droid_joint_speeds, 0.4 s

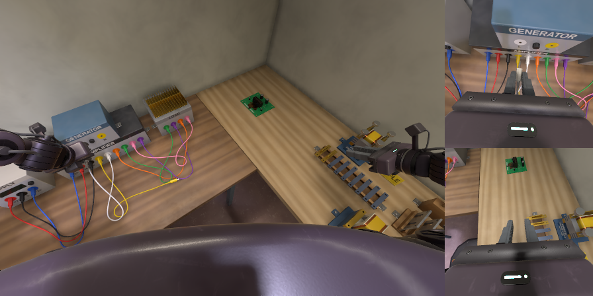R joints 18 122 -71 119 12 18 82, 387 -454 987, 65 31 -70, 43 -90 0, 24. L joints 82 95 -99 119 -55 -30 137, 431 457 948, 42 24 -88, 50 -87 1, 12. Torso joints 780. Base. Camera 121 -4 1476, 53 -3 -85, -6 -100 0

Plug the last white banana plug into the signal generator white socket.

[0.00, 0.00, 0.00, 0.00, 0.00, 0.00, 0.00, 0.78, -0.01, -0.06, 0.01, -0.11, 0.04, 0.01, -0.05, 1.00, 0.000, 0.000, 0.000, 0.000]
